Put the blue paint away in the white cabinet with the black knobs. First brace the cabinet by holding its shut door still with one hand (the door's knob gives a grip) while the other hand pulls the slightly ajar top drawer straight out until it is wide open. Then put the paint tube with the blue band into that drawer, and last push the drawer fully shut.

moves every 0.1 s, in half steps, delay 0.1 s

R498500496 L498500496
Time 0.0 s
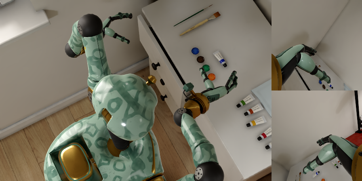C570 R547825383510532594599508487080t513490603i518589604m503590605e532788297 L476844433598518493493498400081t513510603i518411604m503411605e452790406

Lm500501500
Li498500500m500516499
Li496500500m500537488
Li496500500m501547468
Li497500500m502536463
Lm501516472
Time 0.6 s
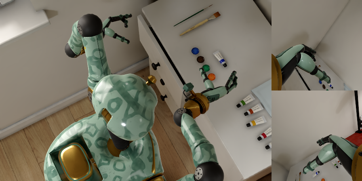C570 R547825383510532594599508487080t513490603i518589604m503590605e532788297 L476844433598518493493498400069t513510603i515411604m504447593e452790406

Lm501504488
Lm500502494
Lm500501496
R500504498 L500504498m500500497
R500518498e502520504 L500516498e500518500
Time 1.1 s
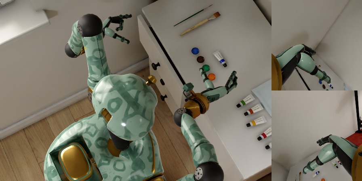C570 R547825383510532594599508487080t513490603i518589604m503590605e532788297 L476844433598518493493498400060t513511603i513411604m505464564e452790406

R498534496e500536502 L498532496e502536500
R498544496e502544504 L498544496e500546504
R500548496e504544508 L500550496e496548508
R500546498e502542506 L500544498e496544506
R498540498e500540504 L498538498e500540500
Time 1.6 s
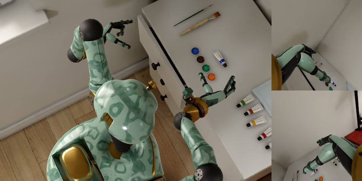C570 R547836383510532594599508487080t513490603i518589604m503590605e533797298 L476855433598518493493498400061t513511603i513411604m505463562e451800408

R498538496e500540502 L498538496e502540500
R498534496e500540502 L498534496e502538498
R500526496e496536498 L500524496e508530490
L500510496
hold
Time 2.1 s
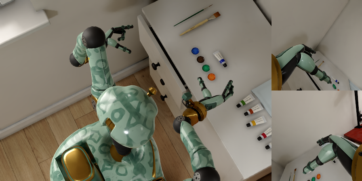C570 R547845383510532594599508487080t513490603i518589604m503590605e532808298 L476864433598518493493498400061t513511603i513411604m505463562e452810406

hold
hold
hold
R492520496500502508500t500504501i500495501m500495500 L498508500498500504500t500495501i500504501
R484542491499502516500t500507501i500492501m500498500 L500514502494500510500t500488501i500511501e524506509
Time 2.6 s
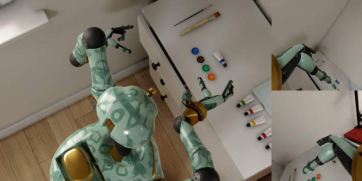C570 R547845383510532594599509487080t513490603i518589604m503589605e532808298 L476864433598518493493498400060t513511603i513411604m505463562e452810406

R478562489501502524500t500509502i500495501m500497500 L502522504489500516500t500492501i500508501e542510512
R474574489501504532500t500504500i500497500m500497500 L502528504485502519500t500494500i500506500e540508510
R472576489501504534500t500504500i500497500m500495500 L502530504485502521500t500499500
R468574489501504534500m500495500 L502532506485500521500t500493501i500507501m500500499
R469572487501506534500i500498500m500495500 L502536506485498521500t500498500i500501500m501500500
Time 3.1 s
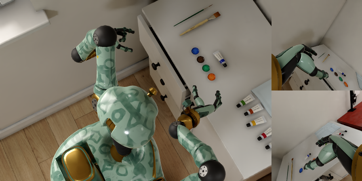C570 R541862381505533594594532484071t513498605i518581606m503584605e537813303 L476871435594532489493486401045t513500604i513422605m505463562e460812408

R469570487501506532500t500507500i500496500m500498500 L502538504487498522500t500495500i500505500m500500499
R470566489501506532500t500517500i500489500m500495500 L502540506487498522500t500492500i500508500m500500497
R470566489503506534500t500499500i500501500m500499500 L502544508485496519500t500501500i500498500m499500500
R470568491503506534500i500504500m500499500 L504554508485494519500m500500501
R472568491503506532500 L506562508487492520500e513522517
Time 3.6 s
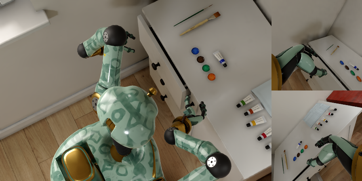C570 R532883379499531595575563480057t513507605i518575606m504578605e543824310 L477884438586549485501470405036t513494605i513427606m505463561e468815410

R474570489503508532500 L504566506491488514500e501524522
R476572489503510532500 L504568504496484510500
R480578491503512530500 L504570504496484510500
R484584493505512530500 L504570504494484512500
R488588496505514530500 L504566502489486514500
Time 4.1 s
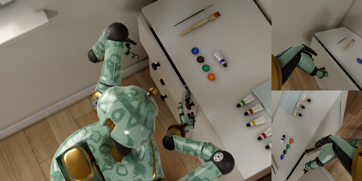C570 R526902377499528596553581477065t513500605i518579606m504578605e548842316 L479902440581557491514464408042t513498605i513423606m505463562e468823417

R490592496507516528500 L504564502487490518500
R492594498507518526500 L506566502485490519500
R496596500509520524500 L508568500485490517500
R498596502509522522500 L508568498489488516500
R498594502509522520500 L508566496494488512500
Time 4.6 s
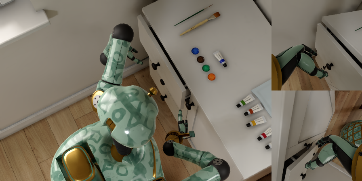C570 R524930378510520597523595478066t513500605i518579606m504578605e548868315 L481924441572569491532456416042t513498605i513423606m505463562e472833421

R500576502509518516500 L506556496496490508500
R500554502508514512500 L504540496498490504500e520538503
R500528500504508506500 L502520496e514520501
R500508498
hold
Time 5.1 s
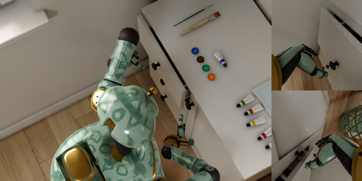C570 R524945379521516596510598482066t513500605i518579606m504578605e542885312 L482935441569572495541456420042t513498605i513423606m505463562e476844423

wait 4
L500498496
hold
hold
hold
R506500512t500504500i500496500m500495500 L506504498t500493500i500504500
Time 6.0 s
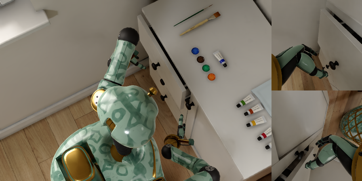C570 R524945379521516596510598482066t513500605i518579606m504578605e542884312 L482935441569572495541456420042t513498605i513423606m505463562e476844423

R513502531 L514512497t500491500
R520506549t500504500m500495500 L520518497t500497500i500504500
R524506557t500504500i500496500m500495500 L526520497t500498500i500504500
R522504549t500504500m500495500 L530522497t500499500i500504500
R517502537t500504500i500496500m500495500 L528522497i500504500
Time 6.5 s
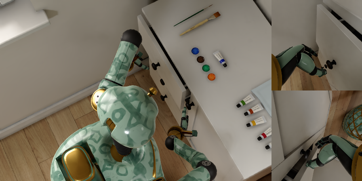C570 R529946389521516596510598482056t513504605i518574606m504573605e539884318 L487939441569572495541456420034t513492605i513428606m505463562e479847422

R507502518t500504500i500496500m500495500 L528522497t500498500
Rt500504500i500496500m500495500 L528520497t500497500i500504500
Rt500504500i500496500m500495500 L522516497t500499500i500501500
R500498496t500504500i500496500m500495500 L516512497t500496499i500505499
Rt500504500i500495500m500495500 L508506496t500500499i500499500
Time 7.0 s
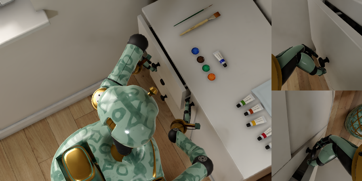C570 R531947394521516596510598482044t513510605i518568606m504565605e537883320 L495945441569572495541456420028t513489605i513433606m505463562e484852421

Rt500504500i500495500m500495500 Lt500501500
Rt500504500i500494500m500499500
Rt500505500i500494500m500501500
Rt500505500i500494500
Rt500505500i500499500
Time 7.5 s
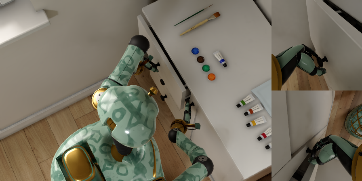C570 R531947394521516596510598482033t513516605i518562606m504562606e537883320 L496946441569572495541456420029t513489605i513432606m505463562e484853420

Rt500505500 Lt500496500i500503500
Rt500506499i500492498m500497499 Lt500495500i500505500
Rt501512497i500487497m500494498 Lt500495500
Rt501518494i499483495m500492497 Lt500495500i500505500
Ri499484496m500493498 Lt500496500i500505500
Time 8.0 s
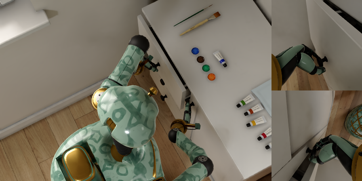C570 R531947394521516596510598482029t513520605i518560606m504561605e537883320 L496946441569572495541456420022t513485605i513437606m505463562e484853420

Rt501519495i499484496 Lt500495500i500501500
Lt500495500
Lt500496499i500506499
Lt500490497i501514497m500500498
Lt501484495i502521494m500500497
Lt501482495i502521494
L482498489m500500497
R500500498 L461498478
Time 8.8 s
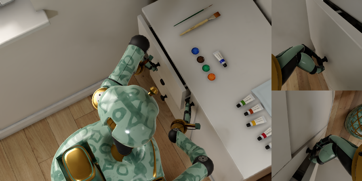C570 R531947394521516596510598482028t513520605i518560606m503561605e537883320 L496946441569572495541456420017t513481604i512439605m505463559e484853420

L433498463m500500497e484514509
L418498455e471522513
R500498498 L412498452500500502500e461528514
L412498452m500500498
L412500452
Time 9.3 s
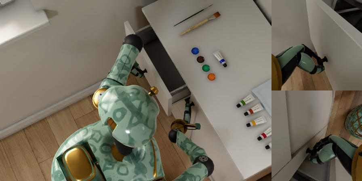C570 R531947394521516596510598482028t513520605i517560606m503560605e537883320 L479946432569572495540456420016t513480604i512439605m505463556e477857423

L412500452
L412498452t500482495m500499498
L412498452e444540500
L412500452
L414500455
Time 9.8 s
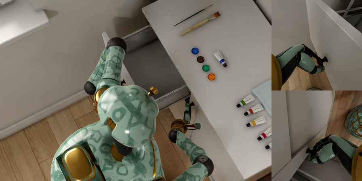C570 R531947394521516596510598482028t513520605i517560606m503560605e537883320 L456946420569572495540456420017t513481604i512440605m505462553e462868425

L427500461
L443498470
L467498483
hold
hold
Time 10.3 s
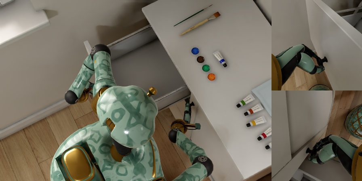C570 R531947394521516596510598482028t513520605i517560606m503560605e537883320 L440946412569572495541456420017t513481604i512440605m505462553e448875423

Rt501515496i500487497m500495499 Lt500485496i503516496
Rt500506499i500495499m500498500 Lt500494499i501506499
Rt500499500i500501500m500501500 Lt500501500i500499500
Rt500498500i500502500m500502500 Lt500502500i500498500
R500500500t500497500i500503500m500503500 Lt500503500i500497500
Rt500496500i500504500m500504500 Lt500503500i500496500
Rt500490500i500510500m500509500 Lt500506500i500495500m500501504
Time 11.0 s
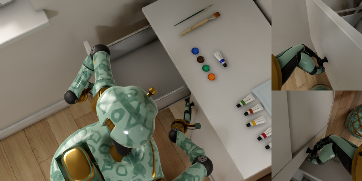C570 R531947395521516596510598482034t513517605i518563606m503563605e537883321 L440946412568573495541456420022t512484604i512437605m505462553e448874423

Ri500508500m500506500 Lt500505500m500501506
Rt500494500i500505500 L500500496t500503500m500501506
Lm500500505
R498498494 L498498498i501500500m500500504
R497496482 L488482498504500500500
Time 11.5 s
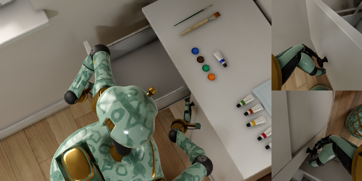C570 R531947395521516596510598482050t512508605i518571606m503570605e537883321 L440946412568573495541456420028t512489604i512433605m505463560e448875423

R493496468i500499500 L478458497506502502500
R492494450 L468434497508504504500
R495494436 L464416499512508504500e488466508
R499494432 L474406505516512503500e492462508
R501494432 L486404509516514503500e502462508
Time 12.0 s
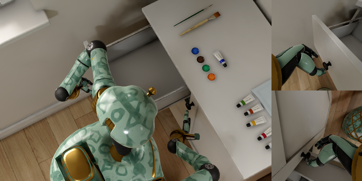C570 R530946384521516596510598482050t512508605i518571606m503570605e542883314 L433932412566575497539462416028t512489604i513433605m505463562e446869424

R503494434 L505408516516516503500e518464509
R503494436 L525416523516520501500e528448511
R504496444e509498476 L545426528516524499500e540432510
R504498454e511496472 L563436533516526499500e560434504
R501498472e507500478 L577450535514528497500e578434497
